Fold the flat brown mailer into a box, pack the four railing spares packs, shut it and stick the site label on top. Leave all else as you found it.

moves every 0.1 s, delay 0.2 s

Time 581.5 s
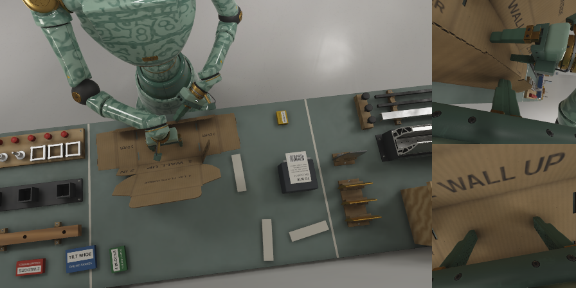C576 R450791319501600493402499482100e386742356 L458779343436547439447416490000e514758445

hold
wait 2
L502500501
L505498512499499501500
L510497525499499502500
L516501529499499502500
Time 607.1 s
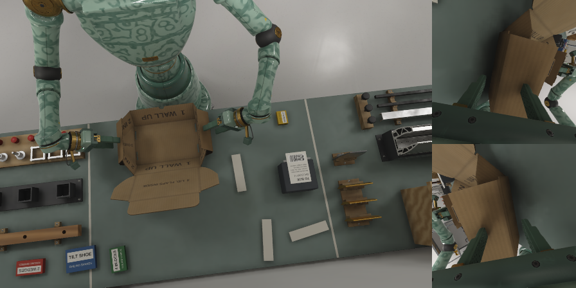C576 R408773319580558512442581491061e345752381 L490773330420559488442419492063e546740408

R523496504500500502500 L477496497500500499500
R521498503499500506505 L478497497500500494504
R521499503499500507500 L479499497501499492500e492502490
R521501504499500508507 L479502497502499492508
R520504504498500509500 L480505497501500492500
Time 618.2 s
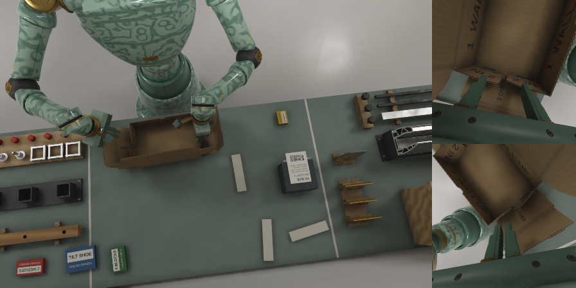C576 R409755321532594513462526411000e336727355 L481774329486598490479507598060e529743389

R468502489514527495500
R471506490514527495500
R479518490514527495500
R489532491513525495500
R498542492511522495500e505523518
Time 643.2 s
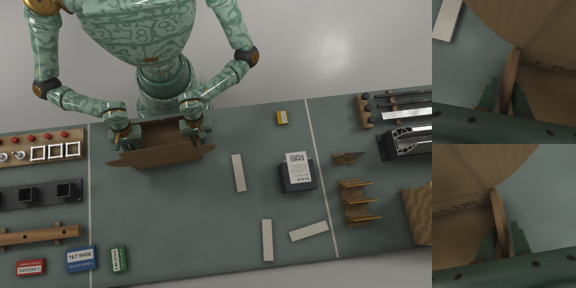C576 R419779312507591460402500482026e350743361 L481780321507591459402500482026e527747393

R496467518512500502500 L496464522512500502500e507482479
R498479512508499502500 L498477514508501501500
R499493505
R499498501501500500500 L499499502501500501500
hold
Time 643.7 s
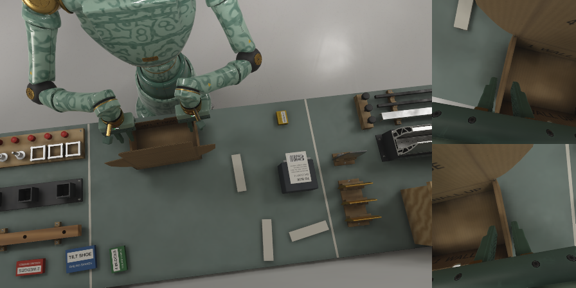C576 R418766319504597474402500482026e351737355 L480766330505596474402500483026e529741386

R497498501 L502498502501500500500
R482487500504500500500 L515489508503500501500e524480496
R465476499507500501500 L528480514505500501500
R458471498508500502500 L534476517507500501500
R457469498509500502500e467467497 L535475517507500501500
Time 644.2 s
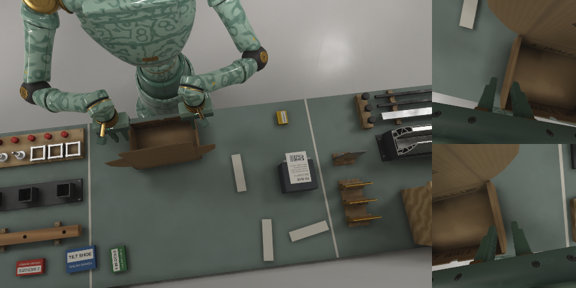C576 R410760319504598479402500482026e344731353 L487761333504597478402500482026e538734386

R456469498509500502500e468467500 L535476518507500502500
R457470498509500502500e469466502 L535476518508500502500
R456470498509500502500 L536476517508500501500
R459471497508500501500e472462506 L536475517507500501500
R475482499505500501500e483474504 L535475518507500501500
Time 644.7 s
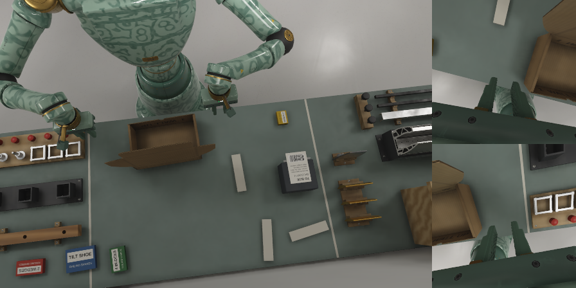C576 R386743317501600495402500482026e326712353 L506748342501600491402500482026e556718393

L533477517507500501500e520468520
R499499500 L521486510e513477513
L507496504502500500500e504492504
L500499501
hold
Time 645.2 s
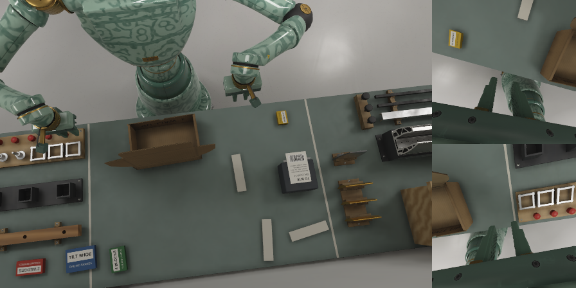C576 R379739317500600500402500482026e322706354 L519739348500600500402500482026e564705401

hold
B500496505
L500500500 B500488514
B500479524
B500472532
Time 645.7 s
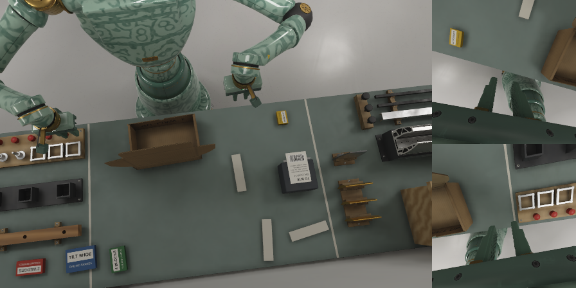C576 R380739316500600500402500480026e321706352 L519739350500600500402500480026e563705403

B500465540
B501458548
B501453554
B501450557
B501447561
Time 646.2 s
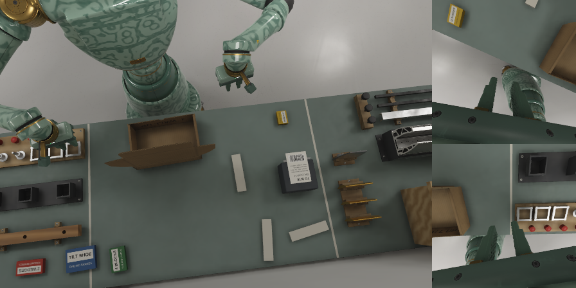C576 R379739304500600500406500465026e315706331 L511739361500600500407500464026e546705421

B502446563
B502445563
B502446561
B502449559
B501453555
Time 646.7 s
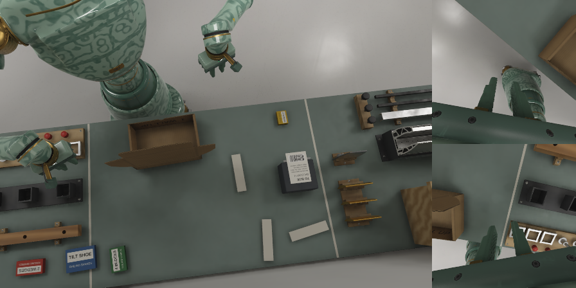C576 R382739288500600500418500443026e314706298 L497739374500600500418500443026e516705441

B500457549
B500463542
B501470534
B500478526
B500486517
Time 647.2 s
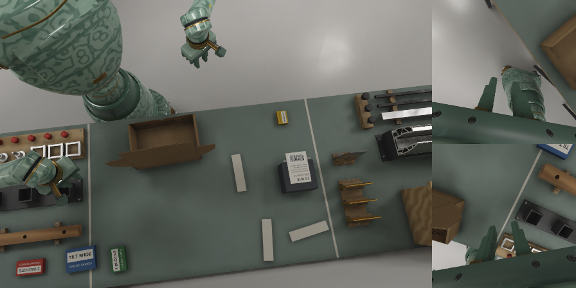C576 R387739276500600500429500429026e318706275 L484739382500600500430500429026e491705451

hold
hold
hold
hold
hold
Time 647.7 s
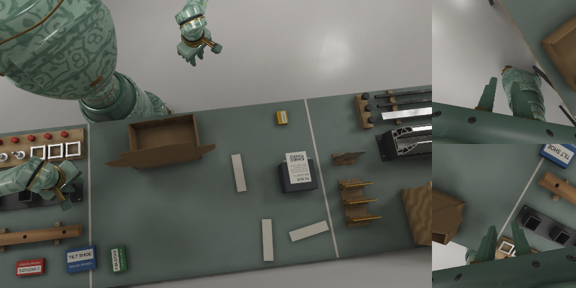C576 R388739275500600500431500427026e320706271 L483739383500600500432500427026e487705453

hold
R500504500e497492497 L500504500e503492503
R500512500e495488493 L500512500e505489505
R500520500e495494493 L500520500e506497505
R500525500e497502494 L500525500500500501500e505505503
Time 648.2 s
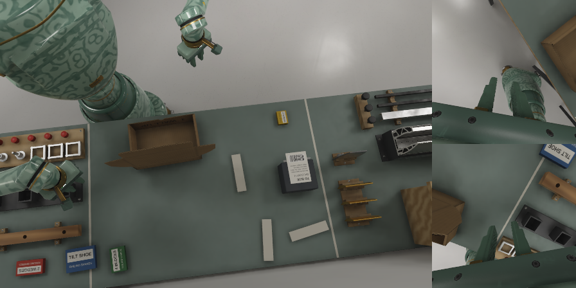C576 R388742275500600500431500427026e318703270 L483742383500600500432500427026e488703454

R500525500501500500500e498508495 L500526500e504510502
R500521500e500510495 L500522501e504512501
R500519500500500500500e500512495 L499519501e504514501
R499519501e500513495 L499518500e504514500
R499516501e499512495 L499516500e504513500
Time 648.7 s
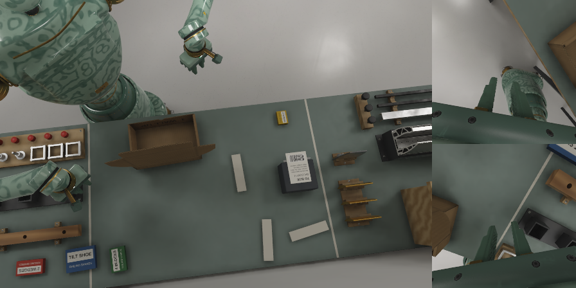C576 R389755275500600500431500427026e317707266 L483755383500600500432500427026e491708455

R499507500e499506496 L499508501e503508500
Re499500498 L499501501
hold
R500499501499500500500
hold
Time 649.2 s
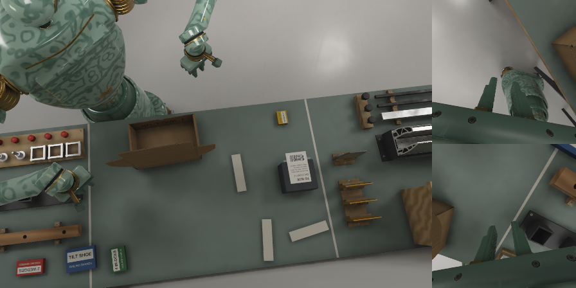C576 R388759275500600500431500427026e317710265 L482759383500600500432500427026e492712455

R500501500
R492501490501496501507
R479501473501490503500
R470502461501486504507 L500499500500500499500
R467502457502484504500
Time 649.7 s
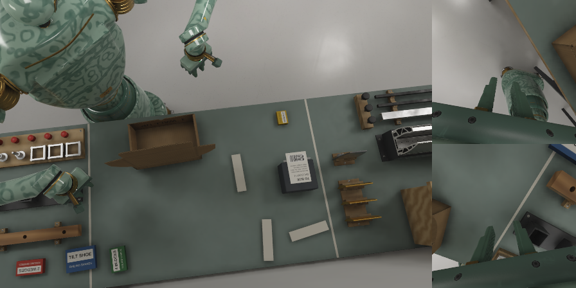C576 R384759269498600500437499423033e313710266 L482760383499600500432500427026e492712455

R467502457502484505508
R468501457501485505500
R467501457500484505508
R467501456500484505500
R467502456501484505508 L499500501
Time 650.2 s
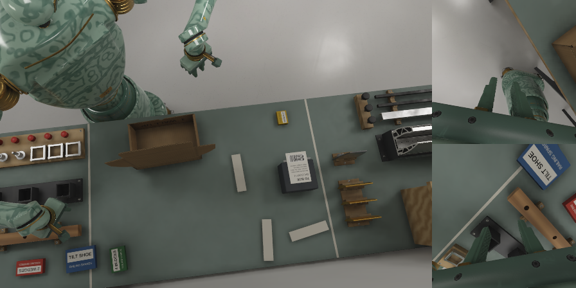C576 R366760246489599502463498407057e304710269 L483759383500600500432500427026e492712455

R467502457501484505500
R468501457500484505507
R467502456500484506500
R468502456500484505508
R468501456500484505500
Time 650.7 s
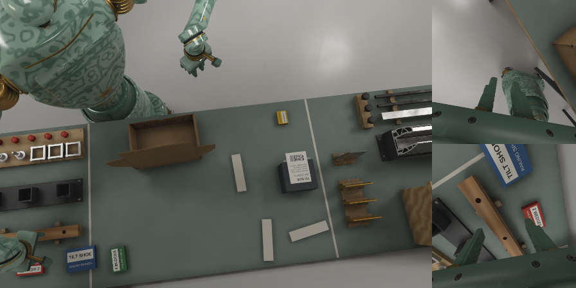C576 R347762221479598501493499400072e305712269 L482759383500600500432500427026e492712455

R475501467500488504500
R489500485499494502500
hold
R501499500499500501500
hold
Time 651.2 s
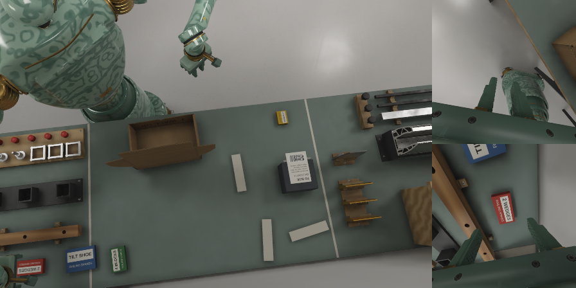C576 R337762208475597498511501401080e309713267 L482759383500600500432500427026e492712455

hold
R495518500
R489536500
R487541499
R488539499
